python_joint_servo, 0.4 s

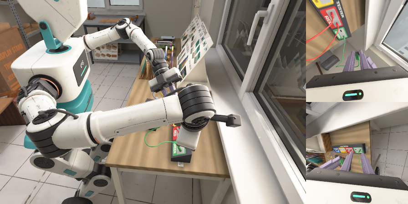R joints 117 55 -106 57 -53 92 30, 562 -380 222, 18 46 -87, -39 -78 -50, 33. L joints 111 -1 -108 71 -56 27 126, 546 -248 204, 27 -77 -58, 80 -15 57, 18. Torso joints 224. Base. Camera 417 -762 657, 5 79 -61, 100 -7 0
right.servo_j([2.044, 0.957, -1.854, 0.987, -0.925, 1.597, 0.531])
right.gripper.move(0.033)
left.servo_j([1.935, -0.020, -1.882, 1.235, -0.982, 0.463, 2.195])
left.gripper.move(0.018)
torso.move(0.224)
base.move(0.000, 0.000, 0.000)

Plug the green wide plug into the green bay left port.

right.servo_j([2.011, 1.067, -1.795, 1.036, -0.790, 1.568, 0.617])
left.servo_j([2.022, -0.187, -2.163, 1.289, -0.956, -0.079, 2.529])
left.gripper.move(0.000)
